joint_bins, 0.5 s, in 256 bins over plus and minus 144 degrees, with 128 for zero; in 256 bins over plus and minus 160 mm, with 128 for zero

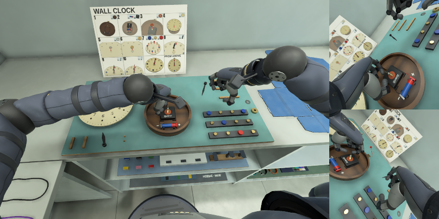R joints 38 66 -29 133 63 -80 35, 447 -245 125, -1 2 -100, 95 32 0, 29, tips 16 17 108, 16 78 109, 6 44 74, -10 40 66, -21 39 60. L joints 71 21 -81 114 43 -80 60, 466 -50 62, -1 -1 -100, -86 51 0, 7, tips 18 -31 105, 19 -60 106, 7 -44 63, -10 -43 56, -22 -42 51. Torso joints 675. Camera 124 -12 517, 59 -8 -80, -13 -99 0

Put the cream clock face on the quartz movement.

135 108 116 122 112 118 137 48 128 127 128 129 120 128 129 128 128 127 128 128 128 129 127 125 146 133 134 130 131 129 20 128 128 129 128 128 129 128 128 136 128 130 134 128 129 133 129
